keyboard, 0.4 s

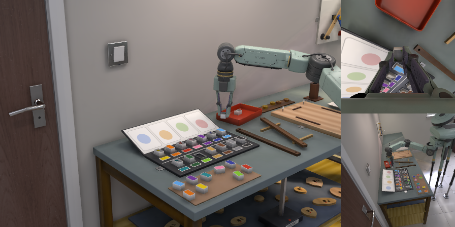R 215 615 1712, 0 100 -1, 96 0 -28, 21. Base. Camera 685, 0 34 94, 100 1 0

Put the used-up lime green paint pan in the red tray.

> d36 f2 w89 e17 x10
